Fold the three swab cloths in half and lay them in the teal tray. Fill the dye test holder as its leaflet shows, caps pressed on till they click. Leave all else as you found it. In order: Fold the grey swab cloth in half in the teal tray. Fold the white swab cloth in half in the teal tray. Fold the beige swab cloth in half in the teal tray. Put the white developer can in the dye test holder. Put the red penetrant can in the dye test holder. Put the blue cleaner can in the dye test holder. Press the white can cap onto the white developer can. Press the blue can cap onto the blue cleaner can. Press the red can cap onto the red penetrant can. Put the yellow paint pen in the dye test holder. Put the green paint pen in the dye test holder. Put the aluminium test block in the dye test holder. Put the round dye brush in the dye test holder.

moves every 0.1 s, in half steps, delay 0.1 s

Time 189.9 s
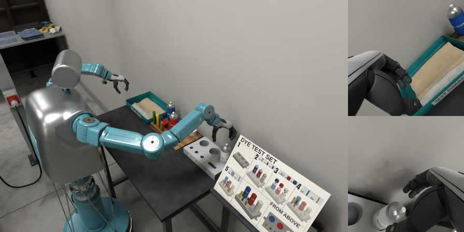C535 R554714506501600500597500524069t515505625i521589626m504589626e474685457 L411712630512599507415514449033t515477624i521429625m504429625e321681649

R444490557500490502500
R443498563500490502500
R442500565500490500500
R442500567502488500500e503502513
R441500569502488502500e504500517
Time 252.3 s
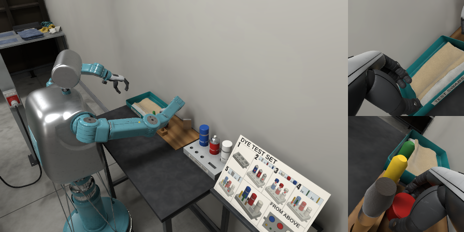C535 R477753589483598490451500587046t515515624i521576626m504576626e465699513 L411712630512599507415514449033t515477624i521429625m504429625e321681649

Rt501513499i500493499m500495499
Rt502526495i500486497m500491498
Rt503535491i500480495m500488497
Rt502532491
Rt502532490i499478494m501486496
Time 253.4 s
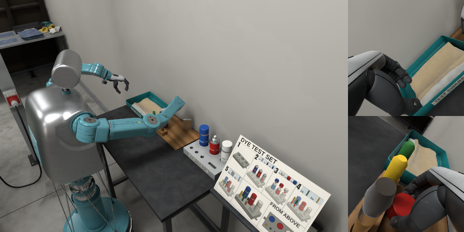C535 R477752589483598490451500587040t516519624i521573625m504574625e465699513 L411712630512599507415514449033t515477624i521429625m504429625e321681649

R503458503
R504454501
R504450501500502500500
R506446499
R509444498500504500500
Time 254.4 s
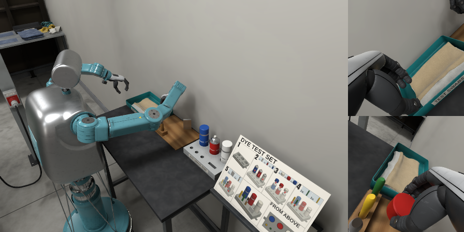C535 R481724588483598492459500591040t516519624i521573625m504574625e471686509 L411712630512599507415514449033t515477624i521429625m504429625e321681649

R531470470500524500500
R535480463500528500500
R538484459500530500500
R538484459500532500500
R538482459500532500500
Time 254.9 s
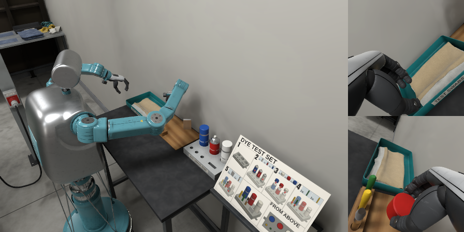C535 R490717580481598496483500599040t516519624i521573625m504574625e475686495 L411712630512599507415514449033t515477624i521429625m504429625e321681649

R538482457500532500500
R540482458500532500500e508488444
R540482458500532500500
R540482458500534500500
R541482456500534500500
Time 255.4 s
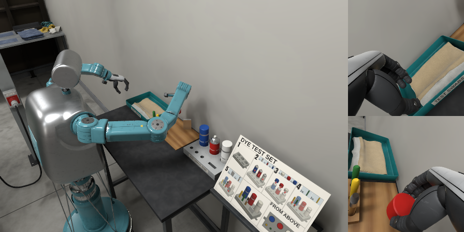C535 R500713568481598502513500599040t516519624i521573625m504574625e478683480 L411712630512599507415514449033t515477624i521429625m504429625e321681649

R541484454500534500500
R544488452500532500500
R544492449500532500500
R547494447500534500500
R547496447500534500500
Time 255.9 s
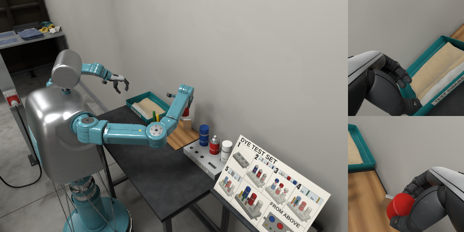C535 R512709556483598508543500590040t516519624i521573625m504574625e477682468 L411712630512599507415514449033t515477624i521429625m504429625e321681649

R547496447498532500500
R546496449498532500500e493490466
R546496451500532498500e495488468
R544496450500530500500
R544496450500530500500
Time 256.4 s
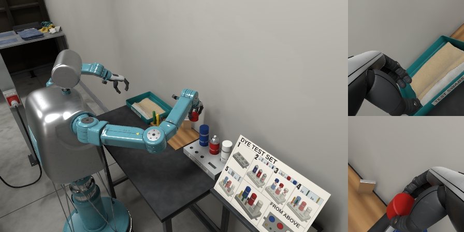C535 R525708542486598513568500573040t516519624i521573625m504574625e476680460 L411712630512599507415514449033t515477624i521429625m504429625e321681649

R544498452500530500500
R544500452500528498500
R546500453498526498500
R547502453498526500500
R545504455500524500500
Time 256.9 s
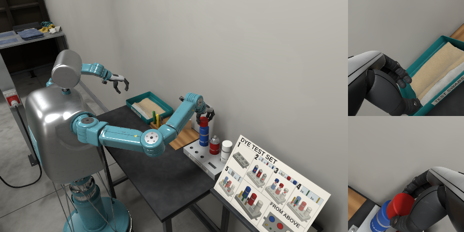C535 R537708529490598516585500553040t516519624i521573625m504574625e475679456 L411712630512599507415514449033t515477624i521429625m504429625e321681649

R542506458500522500500
R537512461500518500500
R532520468500514498500
R522528474500508498500
R515534481500504500500
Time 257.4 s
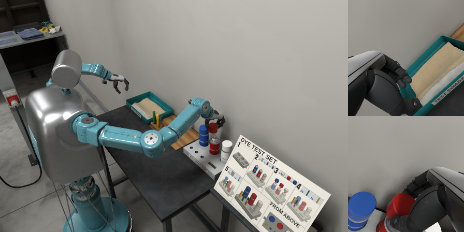C535 R547711519493598518593500537040t516519624i521573625m504574625e474681455 L411712630512599507415514449033t515477624i521429625m504429625e321681649

R509538490
R503538497e499506496
R500524500
R500506500
hold
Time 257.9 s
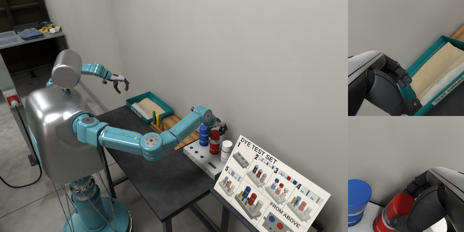C535 R549719517493598518593500537041t516518624i521573625m504574625e474682454 L411712630512599507415514449033t515477624i521429625m504429625e321681649

hold
R500504502498500498500t502534490i499480495
R500510502497500497500
R500512502
R500512500
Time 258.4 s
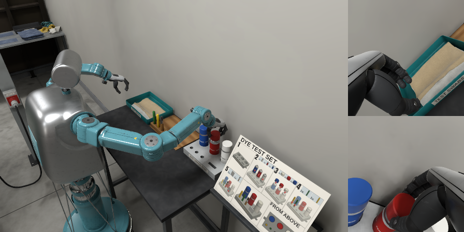C535 R549721517494599516593499537042t516517624i521574625m504575625e474683454 L411712630512599507415514449033t515477624i521429625m504429625e321681649

R500512500
R500512500
R500510500
R500510500
R500508500
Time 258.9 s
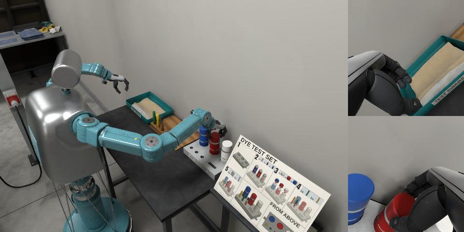C535 R549723517494599516593499537042t516517624i521574625m504575625e474684454 L411712630512599507415514449033t515477624i521429625m504429625e321681649

R500512500
R500516500
R500518498
R500522498
R500522498
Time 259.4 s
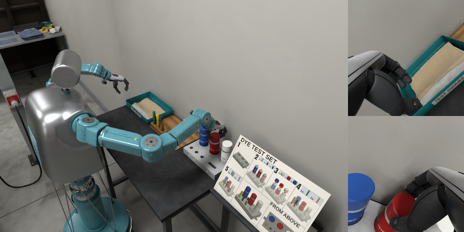C535 R549724517495598517593499537042t516517624i521574625m504575625e473684454 L410712630512599507415514449033t515477624i521429625m504429625e321681649

hold
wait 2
R500514500
R500508500
R500502500 L502500500
R500498500
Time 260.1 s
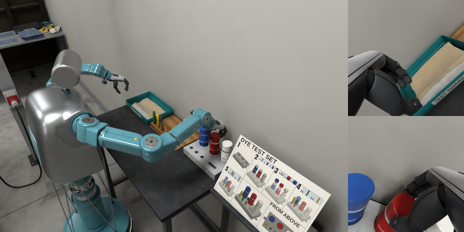C535 R549724517494599516593500537042t516517624i521574625m504575625e474684454 L410712630512599507415514449033t515477624i521429625m504429625e321681649

R500494500
R500492500
R500492500
hold
hold
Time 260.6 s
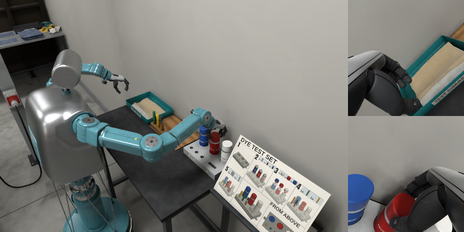C535 R549723517494599516593500537042t516517624i521574625m504575626e474684454 L411712630512599507415514449033t515477624i521429625m504429625e320681649

hold
R500500500
R500504500
R500506500
R500504500
R500502500
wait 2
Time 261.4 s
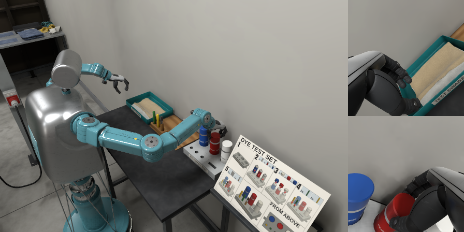C535 R549724517494599516593499537043t516517624i521574625m504575626e474684454 L410712630512599507415514449033t515477624i521429625m504429625e320681649

hold
hold
R500504500
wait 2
Rt501526494i499484496m501489497
Rt500509499i500494499m500496499
Rt500499500i500501500m500501500
Rt500499500i500501500m500501500
Rt500499500i500502500m500502500
Rt500498500i500502500m500502500
Rt500495500i500505500m500505500
Rt500492500i500510500m500509500
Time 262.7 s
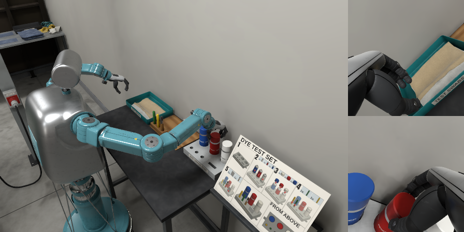C535 R549724517494599516593500537049t516514625i521577625m504578626e474684454 L411712630512599507415514449033t515477624i521429625m504429625e320681649

Rt500495500i500507500m500506500
Ri500503500
hold
Rt500501500m500499500
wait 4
R500498500
hold
hold
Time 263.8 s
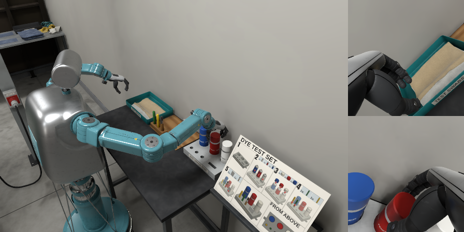C535 R549724517494599516593499537060t516509625i521585626m504584626e474684454 L411712630512599507415514449033t515477624i521429625m504429625e320681649

hold
R500482500
R498464502
R493456505
R486460509
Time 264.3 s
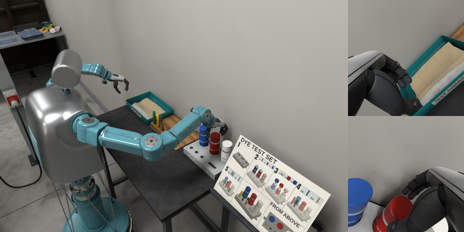C535 R548718518494599516593499537060t516509625i521585626m504584626e474682454 L410712630512599507415514449033t515477624i521429625m504429625e320681649

R474470517498496500500
R459480528498494500500
R447486535496492499500
R442492538496492499500
R439496544496490499500e500492498
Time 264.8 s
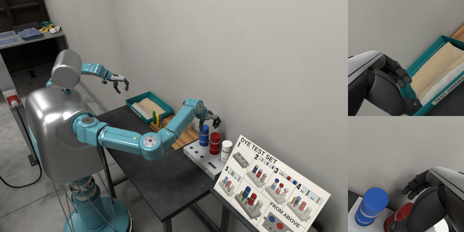C535 R537712525495599514591499541060t516509625i521585626m504584626e473681452 L410712630512599507415514449033t515477624i521429625m504429625e320681649

R438502547496488499500
R437502553498486500500
R434504555498486500500
R432502554496486499500
R432502554496486499500
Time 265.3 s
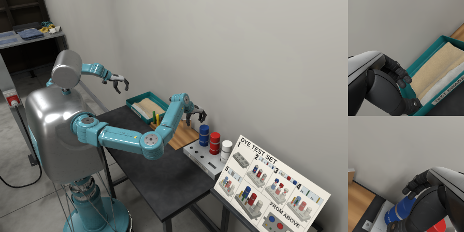C535 R519713539495599510585499552060t516509625i521585626m504584626e474681455 L411712630512599507415514449033t515477624i521429625m504429625e321681649

R432502556497486497500
R432504556497486497500
R430504556497484497500e508496537
R430504556496484499500
R432502556496486499500
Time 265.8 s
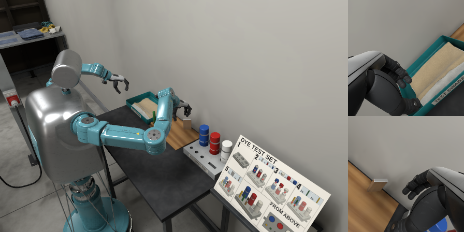C535 R501713554496600506577499563060t516509625i521585626m504584626e476681464 L411712630512599507415514449033t515477624i521429625m504429625e320681649

R432502556497486497500
R432502554497486497500
R435502553497486497500
R435504553497488497500
R440510550496488499500e500496555
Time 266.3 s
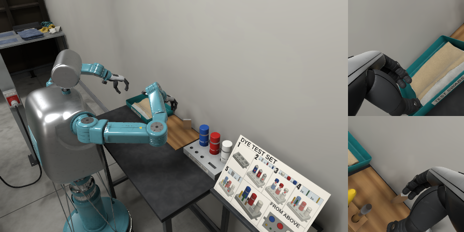C535 R483714568499600502569500572060t516509625i521585626m504584626e478682479 L411712630512599507415514449033t515477624i521429625m504429625e320681649

R444520547498490500500
R451528542498492498500
R457534537498492498500
R466538531498494500500
R479542520500496500500
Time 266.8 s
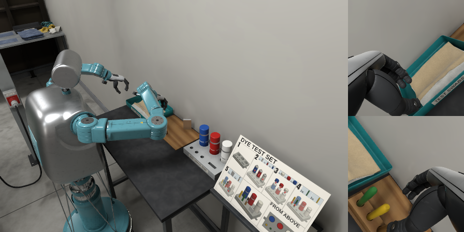C535 R471722579500600499563501577060t516509625i521585626m504584626e476685491 L410712630512599507415514449033t515477624i521429625m504429625e321681649

R490546510
R495546503
R498540502
R500524500
R500510500
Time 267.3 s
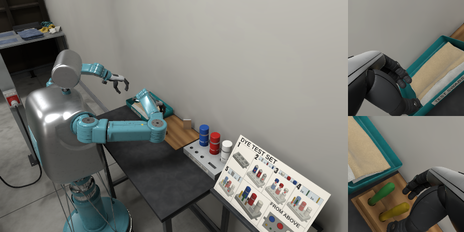C535 R469732581500600500563500578060t516509625i521585626m504584626e475691491 L411712630512599507415514449033t515477624i521429625m504429625e320681649

hold
hold
Rt500502500i500498500m500497500
Rt500504500i500495500m500495500
Rm500495500
Rt499504500i500495500m500494500
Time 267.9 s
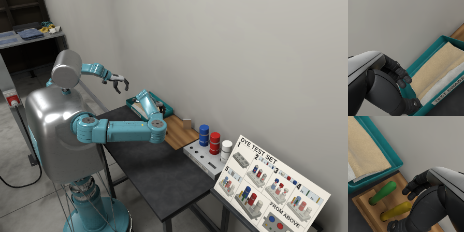C535 R469733581500600500563500578053t516512625i521581626m504580626e475691491 L411712630512599507415514449033t515477624i521429625m504429625e320681649

Rt499504500i500495500m500494500
Rt500504500i500495500m500494500
Rt500504500i500495500m500494500
Rt500504500i500494500m500494500
Rt500504500i500494500m500494500
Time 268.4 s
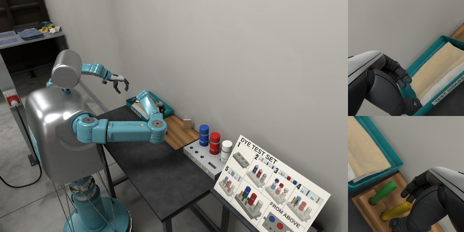C535 R469733581500600500563500578040t515517625i521573626m504571626e475691491 L411712630512599507415514449033t515477624i521429625m504429625e320681649

Rt500505500i500494500m500494500
Rt500505500i500494500m500494500
Rt500505500i500494500m500494500
Rt500505500i500494500m500494500
Rt500506500i500494500m500494500
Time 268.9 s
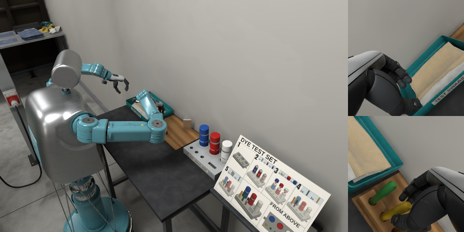C535 R469733581500600500563500578024t515524625i521564626m504562626e475691491 L411712630512599507415514449033t515477624i521429625m504429625e320681649

Rt500506500i500494500m500494500
Rt500506500i500494500m500494500
Rt500506500i500494500m500494500
Rt500501499i500494499m500498499
Rt500504499i500497499m500497499
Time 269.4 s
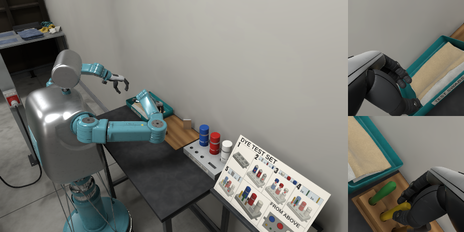C535 R469732581500600500563500578012t516529625i521556626m504555627e475691491 L410712630512599507415514449033t515477624i521429625m504429625e320681649

Rt500510497i499495498m500496498
Rt501515496i499494497m501495498
Rt501512497i499494498m501496498
hold
hold
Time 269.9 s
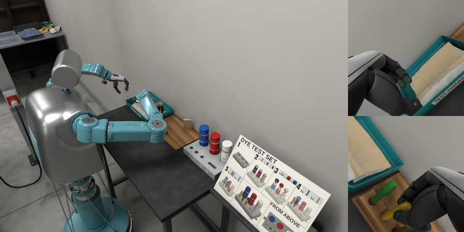C535 R469733581500600500563500578010t516531624i521556626m504555626e475691491 L411712630512599507415514449033t515477624i521429625m504429625e320681649

R500486500
R500472500
R500464500e503476503
R500462500e503474503
R506462499
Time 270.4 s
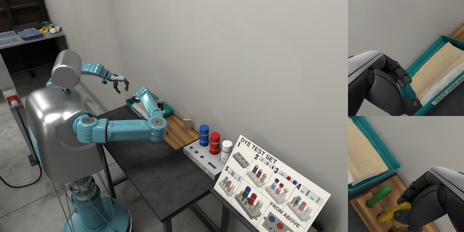C535 R469726581500600500563500578010t516530625i521556626m504555626e476687492 L411712630512599507415514449033t515477624i521429625m504429625e320681649

R514464501500498500500
R529472500500494500500
R541478499500492500500
R545484492500492500500
R543490481500490500500
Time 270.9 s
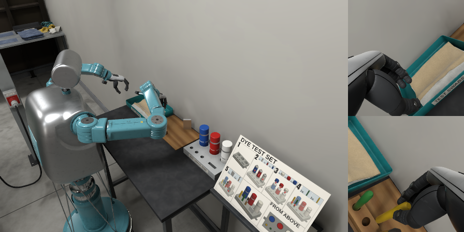C535 R477719580500600500559500581010t516530625i521556626m504555626e477683489 L411712630512599507415514449033t515477624i521429625m504429625e320681649

R542496467500488500500
R539498455500488500500
R538500451500486500500
R538500451500486500500
R540500450500486500500e499494449
